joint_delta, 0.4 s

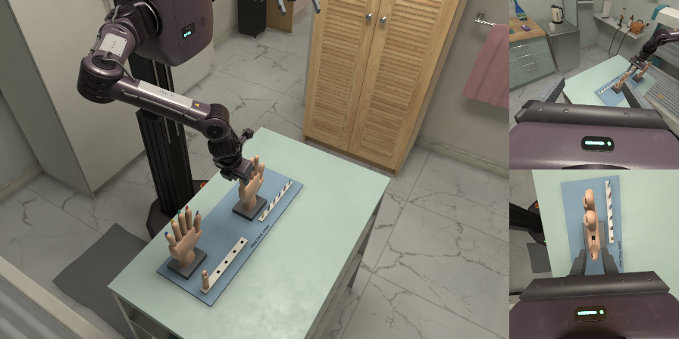R joints 102 60 -124 95 -53 20 -141, 488 -278 194, 2 34 -94, 100 -5 0, 29. L joints -38 67 71 143 -55 19 -83, 416 217 518, 64 -65 -41, -69 -72 5, 110. Torso joints 917. Base. Camera 968 -987 1107, -36 60 -71, 86 52 0

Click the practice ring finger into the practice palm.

R529590551563461419735508 B500500500
